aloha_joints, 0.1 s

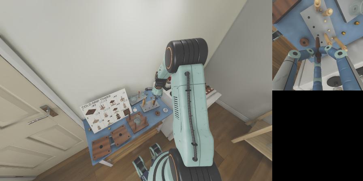R joints 32 30 106 10 34 26, 387 -259 158, 1 -1 -100, 43 -90 1, 7, tips 0 -9 145, 11 6 146, -11 7 146. Torso joints 197. Base. Camera 44 167 811, 58 -37 -73, -54 -84 0
[0.554, 0.531, 1.851, 0.166, 0.598, 0.449, 0.05, 0.000, -0.009, 0.145, 0.011, 0.006, 0.146, -0.011, 0.007, 0.146, 0.197, 0.000, 0.000, 0.000]

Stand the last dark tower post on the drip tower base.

[0.459, 0.461, 1.934, 0.142, 0.583, 0.543, 0.22, 0.000, 0.017, 0.126, -0.024, -0.012, 0.115, 0.024, -0.014, 0.113, 0.197, 0.000, 0.000, 0.000]
